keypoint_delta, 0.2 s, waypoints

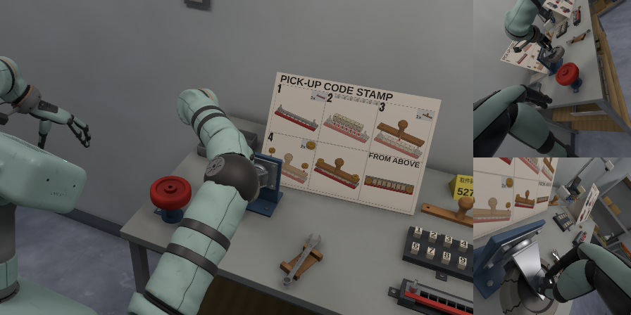R 28 697 859, 0 100 0, 96 0 -27, 3, tips 13 28 105, 13 51 106, 6 36 62. L -373 626 864, 0 100 -1, -96 0 -27, 81, tips 13 10 103, 18 -89 104, 3 -90 105. Base. Camera 1682, 2 60 80, 100 -3 0

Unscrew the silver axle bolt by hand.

R500500500504500492496501509t501511496i502489496m500500495 L499500500501501500501500502t500500500i500500500 B500500500
